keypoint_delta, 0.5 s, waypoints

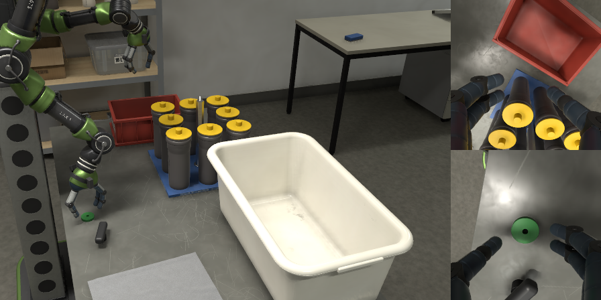R -406 998 1315, 0 100 0, 71 0 71, 60, tips 0 -39 145, 12 38 147, -12 38 146. L -295 705 1816, 0 100 1, 71 0 70, 53, tips 0 36 145, 12 -35 146, -12 -34 146. Base. Camera 1038, 2 50 86, 100 -4 0

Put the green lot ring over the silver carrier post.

R500526497510499511488500489t500511499i500490499m500491499 L500500501504501503497501497t500500500i500500500m500500500 B500500500
